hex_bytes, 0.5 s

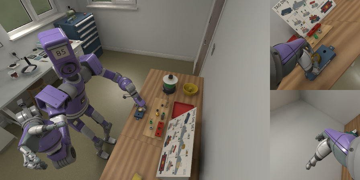R -277 381 170, 98 -16 -14, -15 -8 -99, 96, tips 15 -12 123, 21 106 124, 4 106 125, -13 107 122. L -21 979 700, 0 100 0, -79 0 62, 20, tips 17 -22 107, 17 -70 107, 6 -44 68, -10 -42 60. Base. Camera 1009, -5 72 69, 100 7 0

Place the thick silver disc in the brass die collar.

80080080080080080000080080080080080080080080080080080080072C7957CA87D8B56FAD6D8087C17F180883D7FB80080C80E80180F808800800800
